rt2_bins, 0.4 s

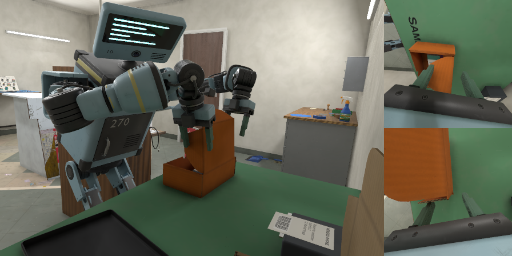R 574 -133 170, -1 31 -95, 99 15 4, 66. L 566 114 170, 0 -31 -95, 99 -11 3, 66. Base. Camera 962 -710 358, -57 80 -20, 81 59 4

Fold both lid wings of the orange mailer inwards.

0 127 136 128 140 127 132 101 127 119 128 117 126 125 102 128 128 128
